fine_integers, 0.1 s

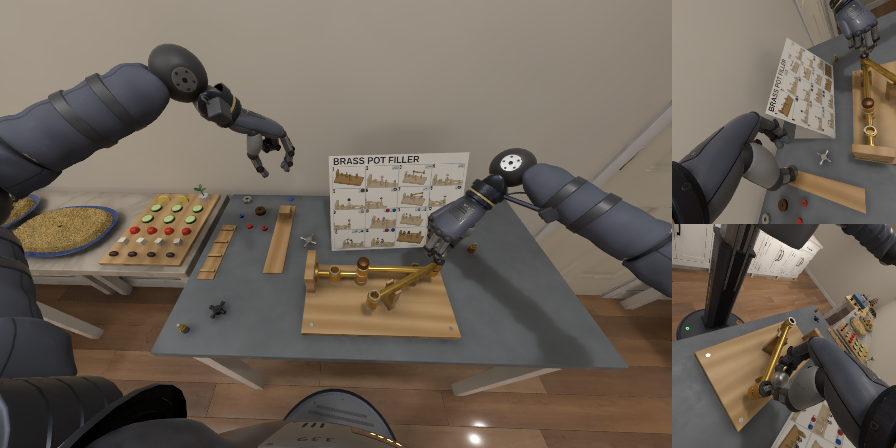R 480 -185 172, 0 1 -100, -58 82 1, 19, tips 16 29 124, 24 62 125, 6 62 125, -10 42 56, -22 42 51. L 541 220 321, 0 0 -100, -71 71 0, 34, tips 15 -22 124, 24 -71 125, 6 -71 126, -10 -41 65, -21 -39 59. Base. Camera 129 12 611, 67 11 -74, 16 -99 0
47968,-18514,17198,-9535,29902,170,1859,1562,2856,12391,2432,6189,12541,566,6241,12508,-1037,4212,5631,-2177,4153,5124,54097,22011,32149,12004,-29018,75,3366,1457,-2234,12416,2363,-7088,12526,646,-7113,12563,-1033,-4061,6537,-2105,-3921,5940,0,0,0

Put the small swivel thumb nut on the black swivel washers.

48329,-19459,16584,-10050,29749,4,408,1712,4558,11848,2189,5234,12228,548,5369,12137,-1011,4201,5640,-2118,4103,5150,54079,22051,32154,12002,-29016,79,3363,1471,-2225,12415,2360,-7109,12524,644,-7164,12561,-1039,-4067,6517,-2083,-3915,5928,7,0,-1
